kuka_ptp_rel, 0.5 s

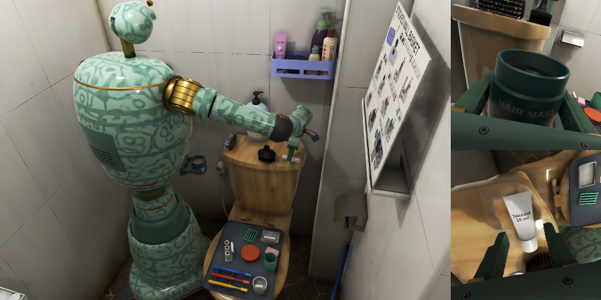R joints 52 62 -64 76 108 -84 -74, 453 -443 341, -4 16 -99, -96 -30 -1, 47. L joints -7 -2 -17 60 138 -65 52, 287 -42 238, 46 -89 0, -89 -46 -1, 76. Torso joints 325. Base. Camera -608 -885 1228, 64 49 -60, 56 -83 -7

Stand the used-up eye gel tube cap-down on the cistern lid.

R: PTP_REL {A1 -1.06, A2 -1.39, A3 -0.08, A4 -1.76, A5 -1.18, A6 1.68, A7 -1.24}
L: GRIP(65.9)
